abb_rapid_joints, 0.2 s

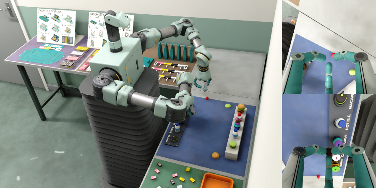R joints 83 7 -99 109 -132 100 102, 374 48 88, 0 0 -100, -87 49 0, 14, tips 0 -16 133, 14 8 133, -12 7 133. L joints 80 62 -99 117 -130 91 90, 407 320 65, -1 0 -100, 50 86 0, 19, tips 0 19 131, 15 -8 129, -14 -8 129. Torso joints 391. Base. Camera 732 -1162 1262, -36 70 -62, 92 37 -11
T_ROB_R: MoveAbsJ [82.6,6.7,-98.8,108.9,-131.6,100.2,102.1], vmax, fine, tool0;
T_ROB_R: g_MoveTo 14.2;
T_ROB_R: Set_thumb [0.0,-15.9,132.6];
T_ROB_R: Set_index [13.6,7.6,133.3];
T_ROB_R: Set_middle [-12.2,6.7,133.1];
T_ROB_L: MoveAbsJ [80.0,62.2,-99.2,117.2,-129.8,91.3,89.5], vmax, fine, tool0;
T_ROB_L: g_MoveTo 18.7;
T_ROB_L: Set_thumb [0.0,19.2,130.5];
T_ROB_L: Set_index [14.5,-8.4,129.2];
T_ROB_L: Set_middle [-14.0,-8.0,129.2];
Set_torso [390.9];
Set_base [0.0,0.0,0.0];

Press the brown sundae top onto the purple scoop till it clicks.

T_ROB_R: MoveAbsJ [80.2,6.5,-96.2,112.6,-135.6,105.6,121.1], vmax, fine, tool0;
T_ROB_R: g_MoveTo 0.0;
T_ROB_R: Set_thumb [0.0,-2.9,123.6];
T_ROB_R: Set_index [-4.4,-3.4,117.3];
T_ROB_R: Set_middle [4.8,-3.3,118.1];
T_ROB_L: MoveAbsJ [78.6,58.0,-98.7,112.5,-129.8,90.3,89.8], vmax, fine, tool0;
T_ROB_L: g_MoveTo 28.2;
T_ROB_L: Set_thumb [0.0,21.5,132.8];
T_ROB_L: Set_index [19.0,-11.3,132.7];
T_ROB_L: Set_middle [-19.5,-10.7,132.7];
Set_base [0.1,0.1,0.0];
